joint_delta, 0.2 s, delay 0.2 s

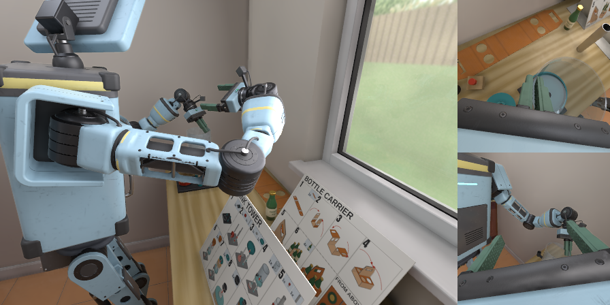R joints 79 34 -58 87 -28 74 -91, 416 -45 493, -44 89 -7, 81 43 40, 110. L joints 43 31 -11 100 -114 94 -31, 515 240 275, 33 -55 -76, -86 -51 -1, 6. Torso joints 519. Base. Camera 35 -798 641, 47 79 -40, 86 -51 -1

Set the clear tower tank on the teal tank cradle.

R499500500500500500500500 L495492492503485491519494
